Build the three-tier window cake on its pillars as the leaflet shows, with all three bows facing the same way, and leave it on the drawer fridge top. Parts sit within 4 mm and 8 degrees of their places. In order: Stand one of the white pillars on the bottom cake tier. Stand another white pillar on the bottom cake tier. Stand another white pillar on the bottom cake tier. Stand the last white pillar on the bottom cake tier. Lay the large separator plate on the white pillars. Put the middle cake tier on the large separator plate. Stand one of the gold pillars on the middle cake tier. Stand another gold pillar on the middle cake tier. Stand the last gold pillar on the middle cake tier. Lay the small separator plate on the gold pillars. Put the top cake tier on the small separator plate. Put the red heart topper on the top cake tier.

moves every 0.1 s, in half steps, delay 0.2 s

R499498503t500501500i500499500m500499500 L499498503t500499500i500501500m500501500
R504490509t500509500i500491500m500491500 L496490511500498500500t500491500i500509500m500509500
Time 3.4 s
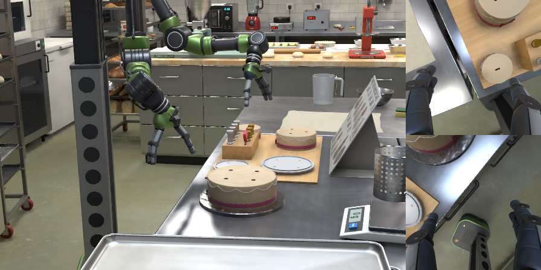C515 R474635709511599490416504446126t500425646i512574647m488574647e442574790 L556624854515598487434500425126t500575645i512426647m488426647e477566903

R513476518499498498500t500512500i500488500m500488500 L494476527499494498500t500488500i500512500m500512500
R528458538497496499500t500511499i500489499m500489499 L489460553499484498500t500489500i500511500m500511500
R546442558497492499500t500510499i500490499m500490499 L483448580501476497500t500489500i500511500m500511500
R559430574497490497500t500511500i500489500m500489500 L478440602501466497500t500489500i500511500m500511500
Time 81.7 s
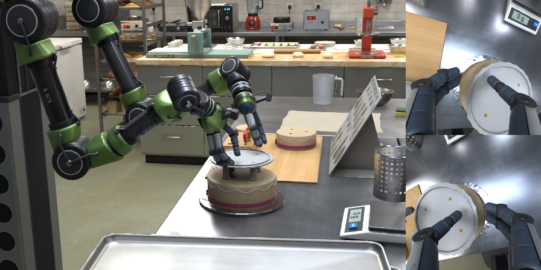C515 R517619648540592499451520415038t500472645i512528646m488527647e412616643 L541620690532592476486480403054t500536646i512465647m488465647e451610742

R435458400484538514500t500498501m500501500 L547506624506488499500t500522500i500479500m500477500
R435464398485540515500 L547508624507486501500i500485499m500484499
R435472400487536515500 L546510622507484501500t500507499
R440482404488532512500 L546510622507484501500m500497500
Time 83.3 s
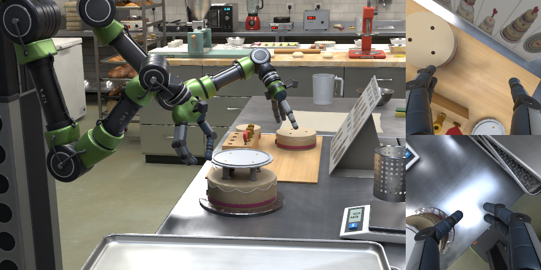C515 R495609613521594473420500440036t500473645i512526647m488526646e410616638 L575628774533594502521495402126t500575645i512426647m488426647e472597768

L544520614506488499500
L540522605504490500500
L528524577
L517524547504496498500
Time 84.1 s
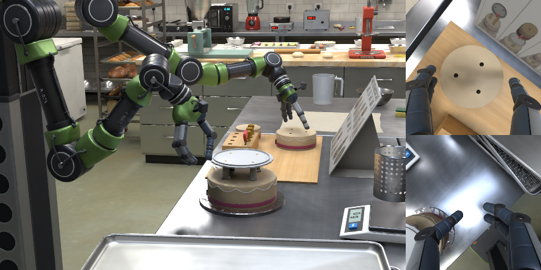C515 R495609613520594473420500440036t500473645i512526647m488526646e410616638 L587636807532594510532500405126t500575645i512426647m488426647e484580783

hold
hold
L499496498
hold
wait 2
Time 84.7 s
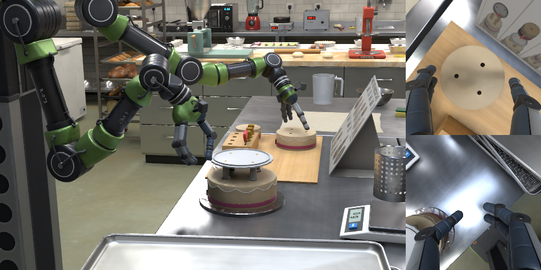C515 R495609613520594473420500440036t500473645i512526647m488526646e410616638 L588636807532594511532500405126t500575645i512426647m488426647e484580783

hold
L497496497
R497500497
hold
L497496497
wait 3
Lt500502499i500498499m500499499
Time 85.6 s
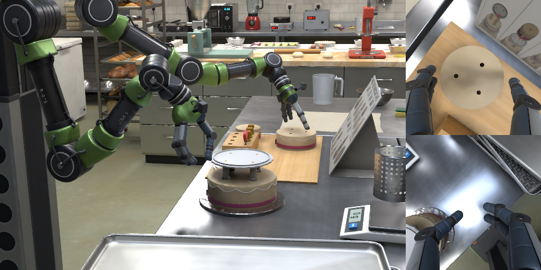C515 R495609613520594473420500440036t500473645i512526647m488526646e410616638 L588636806532594511532500405126t500575645i512426647m488426647e484580783

Lt500509495i500491495m500491495
Lt500519489i500481489m500481489
Lt500523485i500476485m500476485
Lt500519486i500480486m500480486
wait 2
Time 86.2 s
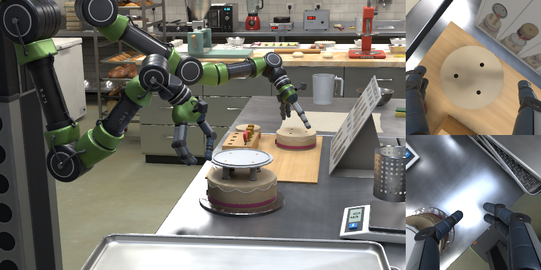C515 R495609613520594473420500440036t500473645i512526647m488526646e410616638 L588636807532594511532500405126t500593636i512409637m488409637e484580783

hold
hold
L495510498t500494504i500506504m500506504
L495524498
L493542499i500506504
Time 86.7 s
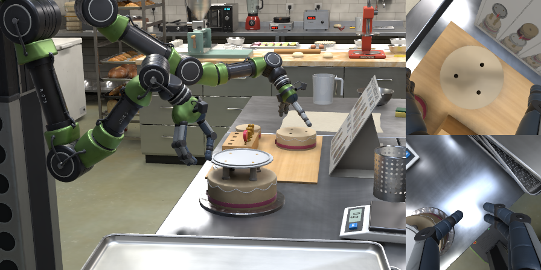C515 R495609613520594473420500440036t500473645i512526647m488526646e410616638 L588636807532594511532500405126t500603627i512398628m488398629e484580783

L493548499t500495503i500506503m500505503
L493544499t500495503m500505502
L495534498t500498501i500501500m500501500
L497518499t500491506i500507504m500507504
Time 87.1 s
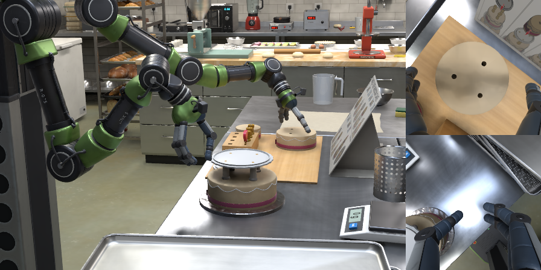C515 R495609613520594473420500440036t500473645i512526647m488526646e410616638 L587642807532594511532500405126t500596631i512405633m488404633e484580783

Lt500499501i500501501m500501501
hold
L497498497t500497502i500502502m500503502
Lt500495504i500505504m500505504
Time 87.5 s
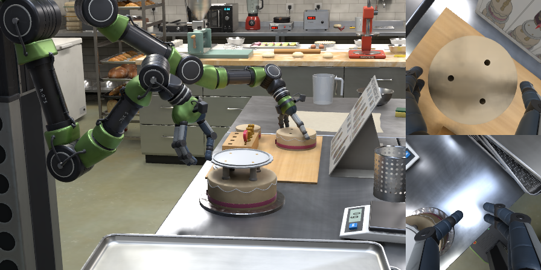C515 R495609613520594473420500440036t500473645i512526647m488526646e410616638 L587647807532594511532500405126t500590636i512410636m488410636e485579783

Lm500505504
Lt500496503i500506504m500505504
Lt500494504i500506504m500506504
Lt500494504i500506504m500506504
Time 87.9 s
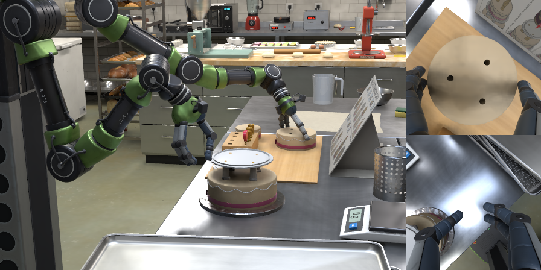C515 R495609613520594473420500440036t500473645i512526647m488526646e410616638 L587647806532594511532500405126t500587638i512413639m488413639e485579783

Lt500499500i500505503m500507504
Lt500494503i500504502m500505502
Lt500483507i500511504m500512505
Lt500472510i500519507m500519507
Lt500469510i500521507m500521507
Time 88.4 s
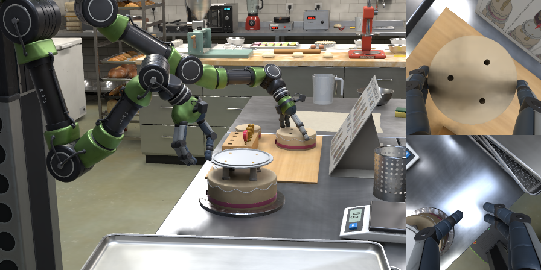C515 R495609613520594473420500440036t500473645i512526647m488526646e410616638 L587647806532594511532500405126t500584640i512419642m488418642e485579783

Li500521507m500522507
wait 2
L496480495i500521507
L492462486
L480446456
R497498497 L463442422
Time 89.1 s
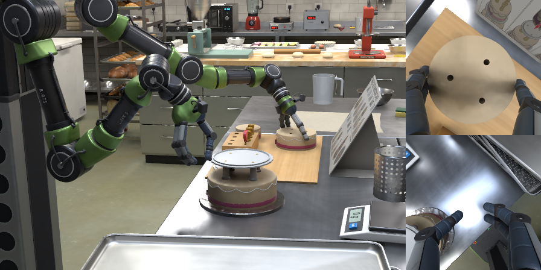C515 R495609613520594473420500440036t500473645i512526647m488526646e410616638 L587647806533594510532499405126t500582641i512419642m488420642e484580783

L449442396
L444444385
L444448380
L445454378
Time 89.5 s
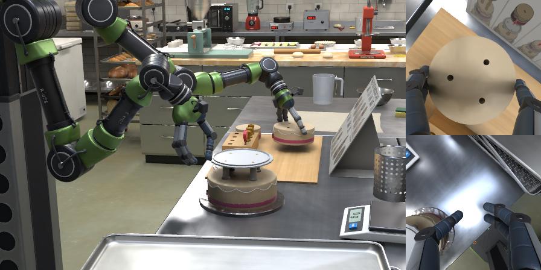C515 R495609613520594472420500440036t500473645i512526647m488526646e410616638 L582638796533594511532500405126t500582641i512419642m488419642e477591776

L445456378
L443456379
L443456379
L443456379
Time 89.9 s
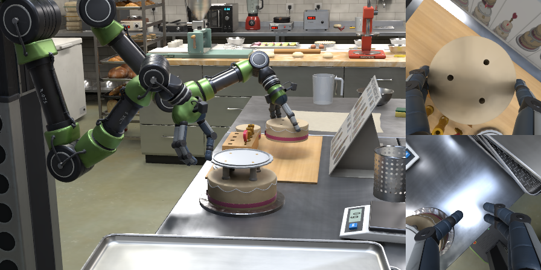C515 R495609613520594473420500440036t500473645i512526647m488526646e410616638 L573630775533594511532500405126t500582641i512419642m488419642e468601766

L443458379
L443460379
L443462379
L445462378
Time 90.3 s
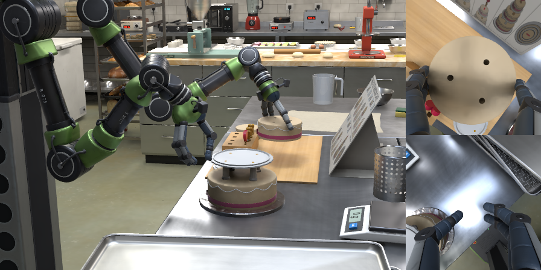C515 R495609613520594473420500440036t500473645i512526647m488526646e410616638 L563623754533594511532500405126t500582641i512419642m488419642e461606757

L443464379
L443464379
L443466379
L443466377
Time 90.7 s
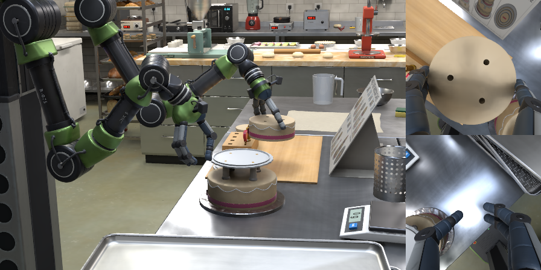C515 R495609613520594473420500440036t500473645i512526647m488526646e410616638 L554616733533594511532500405126t500582641i512419642m488419642e456609749

L443468377
L443470377
L443472377
L441476377
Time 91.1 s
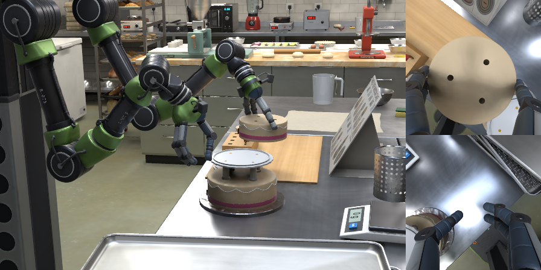C515 R495609613520594473420500440036t500473645i512526647m488526646e410616638 L544611711533594511532500405126t500582641i512419642m488419642e453609741

L441480377
L441488377
L446500384
L451516395
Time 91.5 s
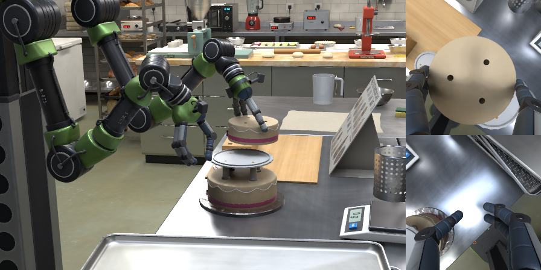C515 R495609613520594473420500440036t500473645i512526647m488526646e410616638 L534607689533594511532500405126t500582641i512419642m488419642e451608733

L465530428
L478538461
L491528489
hold
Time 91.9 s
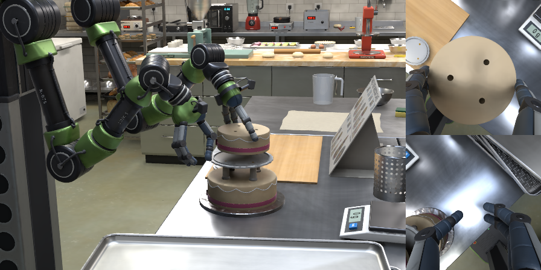C515 R495609613520594473420500440036t500473645i512526647m488526646e410616638 L526609671532594511532500405126t500582641i512419642m488419642e448608725

hold
hold
hold
hold
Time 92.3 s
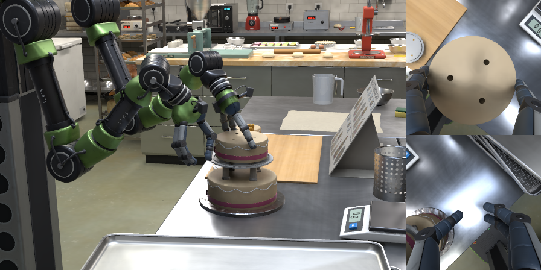C515 R495609613520594473420500440036t500473645i512526647m488526646e410616638 L525613669532594511532500405126t500582641i512419642m488419642e446609726

L499498503
L498498505
hold
L498498505
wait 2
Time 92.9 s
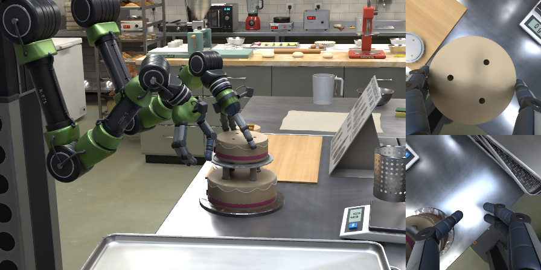C515 R495609613520594473420500440036t500473645i512526647m488526646e410616638 L525613669532594511532500405126t500582641i512419642m488419642e446609726

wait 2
L496500502
L496502500
L496506500
L496508502
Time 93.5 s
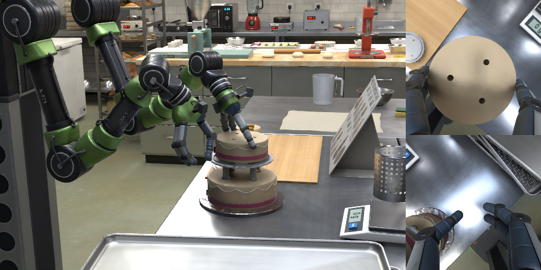C515 R495609613520594473420500440036t500473645i512526647m488526646e410616638 L525614669532594511532500405126t500582641i512419642m488419642e446609726

L497510503
hold
hold
hold
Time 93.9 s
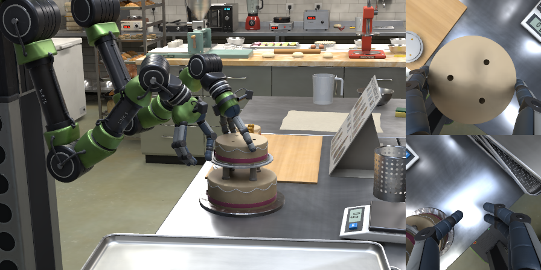C515 R495609613520594473420500440036t500473645i512526647m488526646e410616638 L525615669533594511532500405126t500582641i512419642m488419642e445609727

L498500501t500475508i500519506m500520507
Lt500489505i500508504m500509504
Lt500501500i500499500m500499500
Lt500502499i500498499m500498499
Lt500502498i500498498m500498498
Lt500503497i500497497m500497497
Lt500506495i500494495m500494495
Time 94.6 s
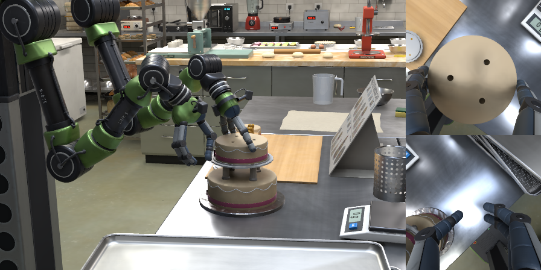C515 R495609613520594473420500440036t500473645i512526647m488526646e410616638 L525615669533594511532500405126t500585640i512417641m488417641e445609727

Lt500505497i500494496m500494496
hold
L499500503
hold
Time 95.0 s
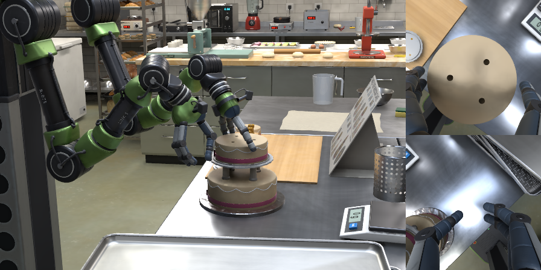C515 R495609613521594473420500440036t500473645i512526647m488526646e410616638 L525616669533594511532500405126t500591635i512411637m488411636e445609727

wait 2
L498478501
L499456507
L502442534
L507444569500498500500t500495503i500504503m500503502
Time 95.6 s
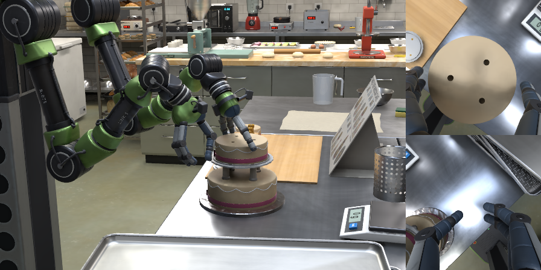C515 R495609613520594473420500440036t500473645i512526647m488526646e410616638 L525614669533594511532500405126t500591636i512410636m488410636e445609727

L512460604501496502500t500487508i500512508m500511508
L514478625501496502500t500488508i500512508
L515494636501494502500t500490506i500512507m500511507
L516504638503494501500t500490504i500512504m500513505
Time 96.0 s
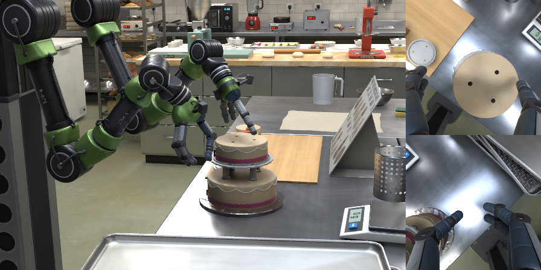C515 R495609612521594473420500440036t500473645i512526647m488526646e410616638 L526605681532594511533500406126t500583641i512417641m488416641e448609728

L517508637503492501500t500489502i500512502m500513503
L515512636503492501500t500488501i500511501
L515514636503492501500t500488500i500512500m500512500
L515516636503492501500t500489500i500512500m500512500
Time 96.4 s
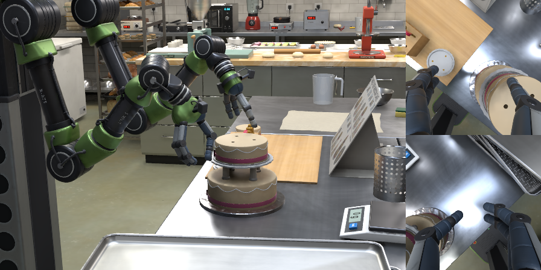C515 R495609613521594473420500440036t500473645i512526647m488526646e410616638 L530606705531594513536501407120t500569646i512432647m488431647e447611738

L517518635503492501500t500489500i500511500m500511500
L517520635503490501500t500489500i500512500m500511500
L516522633503490501500t500489500i500512500m500512500
L514526634503492501500t500489500i500512500m500512500
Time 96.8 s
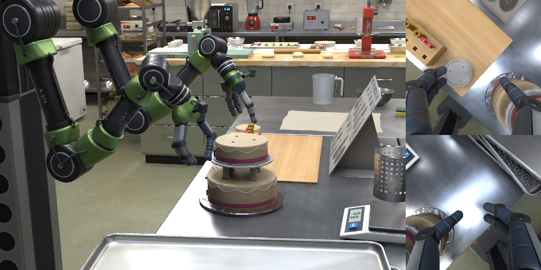C515 R495609613521594473420500440036t500473645i512526647m488526646e410616638 L533609729530594515540502409092t500555646i512446647m488445647e445613747

L513528632503492501500t500489500i500512500m500512500
L515530631503492501500t500489500i500512500m500512500
L515532631503492501500t500489500i500512500m500512500
L516536629501494502500t500488500i500512500m500512500
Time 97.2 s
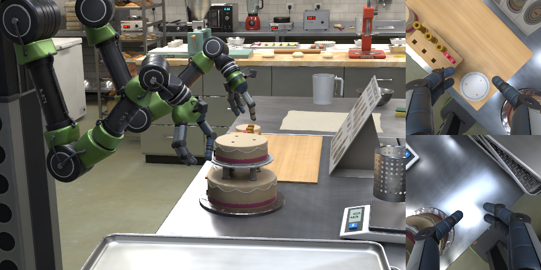C515 R495609613521594473420500440036t500473645i512526647m488526646e410616638 L536614752528594517545503411064t500541646i512461647m488459647e444614754

L513544621501494502500t500488500i500511500m500512500
L511548609t500496499i500503499m500503499
L508548577502496499500t500488497i500510498m500510498
L505542546t500497500i500501500m500502500
